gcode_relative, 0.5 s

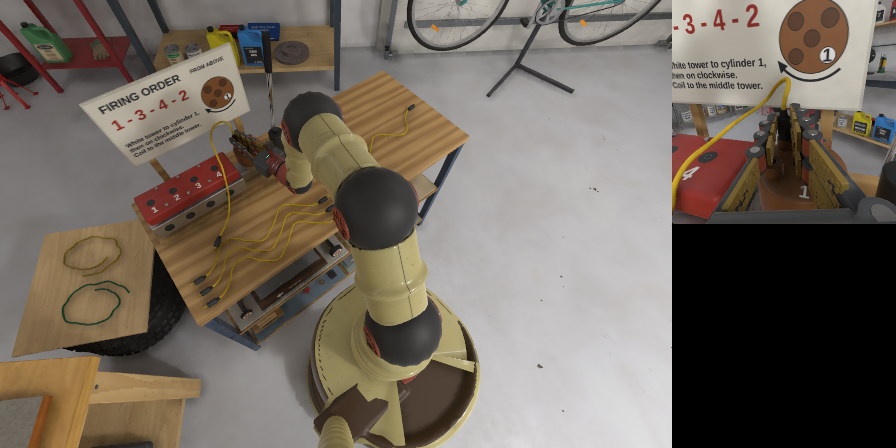R 823 -50 174, 97 24 0, 24 -97 1, 16. Base. Camera 35 150 960, 37 -30 -88, -62 -79 0

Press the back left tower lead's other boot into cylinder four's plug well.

G91 G1 X0.4 Y-0.8 Z0.2 A0.0 B0.0 C0.0 S26.5
